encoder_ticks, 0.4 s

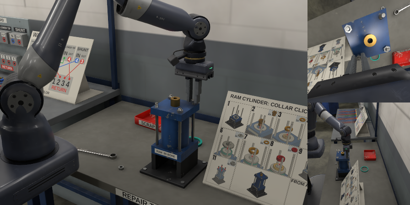R joints 40 38 72 0 70 -38, 446 -325 250, -1 0 -100, 3 100 0, 17. Torso joints 561. Base. Camera -527 -850 665, 77 53 -36, 57 -82 -2
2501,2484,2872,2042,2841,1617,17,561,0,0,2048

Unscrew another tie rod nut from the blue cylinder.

2497,2482,2870,2046,2838,1042,12,561,0,0,2048
